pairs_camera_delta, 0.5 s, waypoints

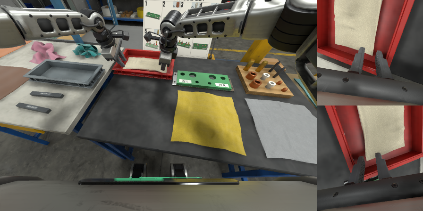R 25 -205 540, -9 24 97, 16 -95 26, 24. L -188 -232 560, 19 29 94, -15 95 -26, 24. Base. Head 0 55. Camera 1205, 0 -57 -82

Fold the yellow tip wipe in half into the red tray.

R: position x=-5 y=-9 z=-30 rotation rx=-1.6 ry=-0.1 rz=+0.1 | L: position x=-5 y=-9 z=-30 rotation rx=-1.5 ry=+0.0 rz=+0.1 | base forward=+0 left=+0 turn_left=+0.0 | head pan=-0.2 tilt=-0.7
